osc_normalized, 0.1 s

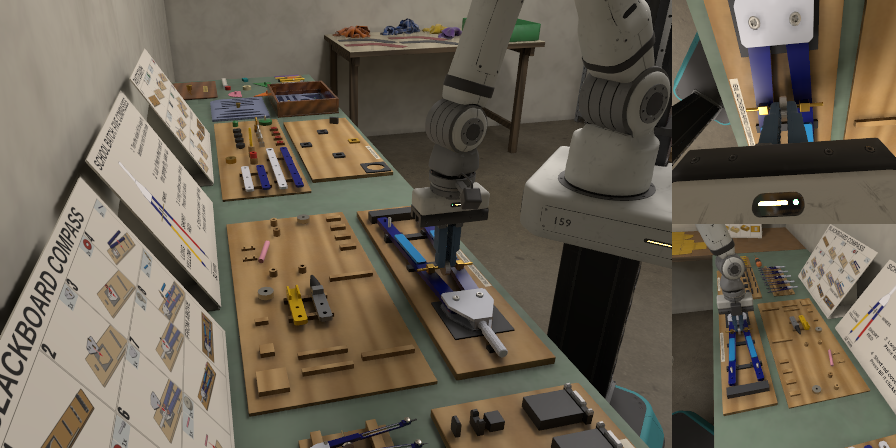R 377 -174 49, 0 0 -100, 72 -70 0, 7. Base. Camera 1147 132 511, -74 -50 -44, -55 83 -1

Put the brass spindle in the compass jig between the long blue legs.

[0.001, 0.000, -0.022, 0.000, 0.000, 0.000, 1.00, 0.000, 0.000, 0.000]
